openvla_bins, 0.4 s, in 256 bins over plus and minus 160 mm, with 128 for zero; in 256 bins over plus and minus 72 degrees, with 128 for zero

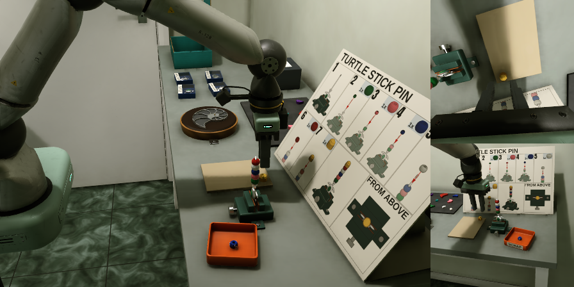R 107 31 916, 4 87 50, 1 -50 87, 28. Camera 1436, 0 -86 -50

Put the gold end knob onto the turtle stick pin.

129 142 138 128 125 130 65
